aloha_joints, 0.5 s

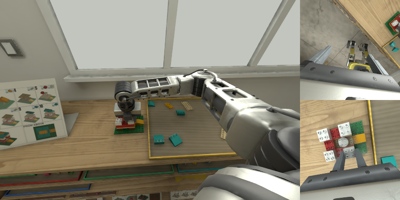R joints 84 39 -90 106 -112 88 -84, 473 -163 77, 24 -12 -96, -48 -88 -1, 31. L joints -12 141 44 101 144 -97 41, 338 221 397, 0 0 -100, 0 -100 0, 110. Torso joints 387. Base. Head -33 35. Camera 114 -48 457, 69 -45 -57, -54 -84 0
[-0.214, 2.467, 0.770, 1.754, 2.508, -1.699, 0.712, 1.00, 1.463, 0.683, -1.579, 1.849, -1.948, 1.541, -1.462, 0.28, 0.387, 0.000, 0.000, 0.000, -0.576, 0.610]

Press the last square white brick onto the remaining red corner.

[-0.216, 2.468, 0.770, 1.752, 2.508, -1.699, 0.711, 1.00, 1.460, 0.683, -1.580, 1.836, -1.946, 1.534, -1.474, 0.19, 0.386, 0.000, 0.000, 0.000, -0.575, 0.610]
